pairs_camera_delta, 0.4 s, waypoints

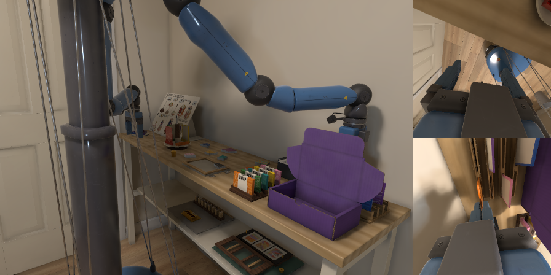R 481 82 924, -3 97 24, -80 12 -59, 7. L -388 -19 1462, -2 97 24, 74 17 -65, 94. Base. Camera 1253, 2 -97 -23

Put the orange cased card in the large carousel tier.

R: position x=+9 y=+3 z=-8 rotation rx=-0.3 ry=+2.0 rz=+0.0 grip=+1 | L: position x=+0 y=+0 z=+1 | base forward=+0 left=+1 turn_left=+0.0
